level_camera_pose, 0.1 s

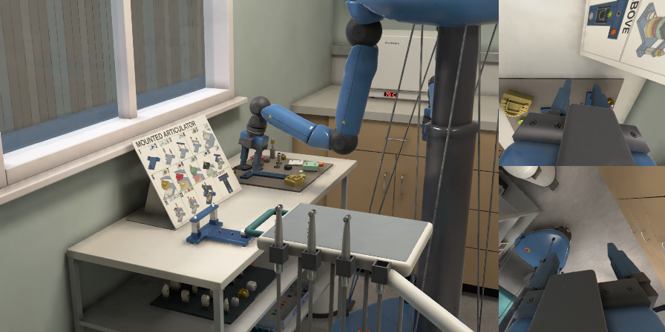R 771 680 2658, 0 100 0, 82 0 57, 94. L -6 679 2255, -18 98 7, -84 -19 50, 41. Base. Camera 1563, 0 29 96, 100 1 0
R693670915500600500582500557094 L498670814482598507416481550041 B500500500

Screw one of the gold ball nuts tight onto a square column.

L494671826488599507415486551041
